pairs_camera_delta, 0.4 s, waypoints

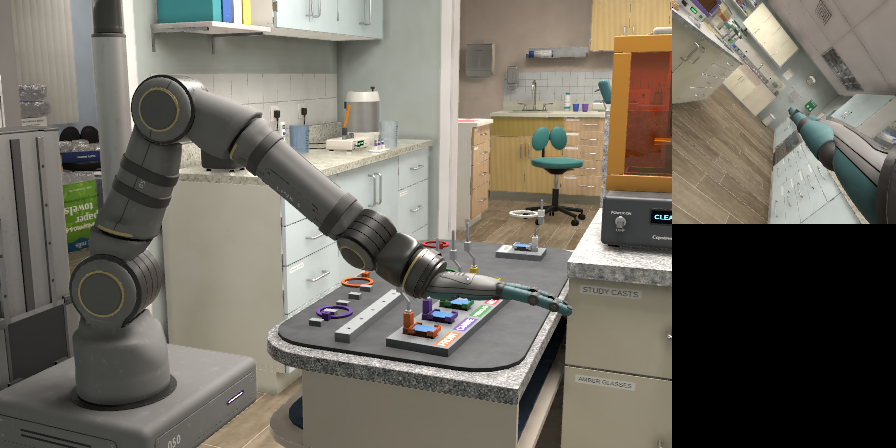R 208 146 911, 43 90 -5, 76 -39 -51, 25, tips 46 87 62, 23 120 81, 4 129 86. Base. Camera 481, -1 -98 -19

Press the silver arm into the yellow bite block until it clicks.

position x=-1 y=-1 z=+1 rotation rx=-0.1 ry=+0.0 rz=-0.1 grip=-1 thumb thumb_x=+0 thumb_y=+0 thumb_z=+0 index index_x=+0 index_y=+0 index_z=+0 middle middle_x=+0 middle_y=+0 middle_z=+0 | base forward=-113 left=+0 turn_left=+0.0
